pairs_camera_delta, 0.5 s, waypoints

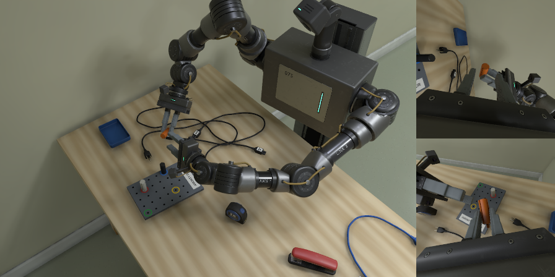R -144 -31 1410, -28 96 6, -92 -28 26, 18. L -126 9 1364, -62 -48 62, 11 -84 -54, 43. Base. Camera 2003, -4 -66 -75

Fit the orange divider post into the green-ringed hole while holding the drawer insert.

R: position x=+2 y=+11 z=+13 rotation rx=+0.1 ry=+0.1 rz=+0.0 grip=-18 | L: position x=+0 y=+8 z=+10 rotation rx=-0.1 ry=-0.1 rz=+0.0 | base forward=+0 left=+0 turn_left=+0.0
